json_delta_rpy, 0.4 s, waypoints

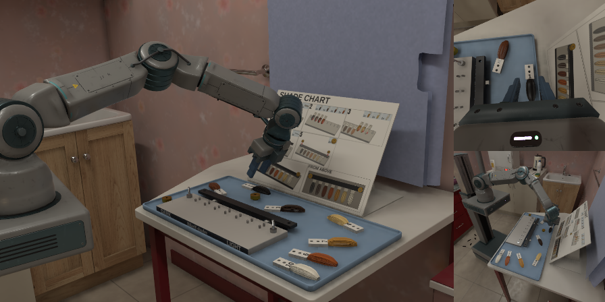R 696 58 70, -8 55 -83, 99 15 0, 39. Base. Camera -50 -1037 510, 49 83 -27, 85 -52 -5

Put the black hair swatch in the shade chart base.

{"arm": {"position": {"x": 0.0, "y": -0.1, "z": -38.8}, "rotation": {"roll": -0.1, "pitch": 0.0, "yaw": 0.4}}, "base": {"forward": 0.1, "left": 0.0, "turn_left": 0.0}}
